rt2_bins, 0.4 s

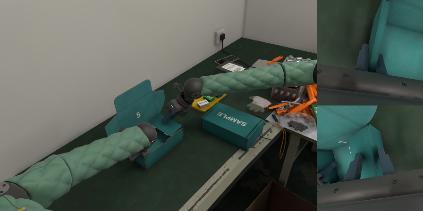R 849 -213 833, 46 36 -81, 8 -93 -37, 35. L 827 5 771, 47 4 -88, 9 -100 0, 9. Base. Camera 158 338 1557, 65 -48 -59, -65 -76 -10

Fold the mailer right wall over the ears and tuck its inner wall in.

0 128 132 124 108 126 129 182 128 128 128 128 128 128 237 128 128 128
